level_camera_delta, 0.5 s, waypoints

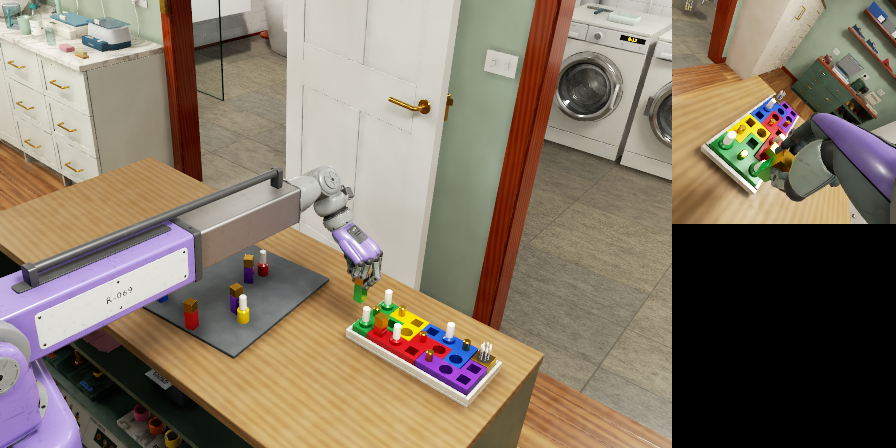R 97 829 1142, -1 100 0, 83 1 -55, 17, tips 15 32 122, 23 65 123, 6 63 123, -8 29 64, -17 30 56. Base. Camera 982, 3 52 86, 100 -5 0

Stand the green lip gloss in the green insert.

R575500493500508499485t501514495i499493498m500491496r500500499l501500502 B500500500
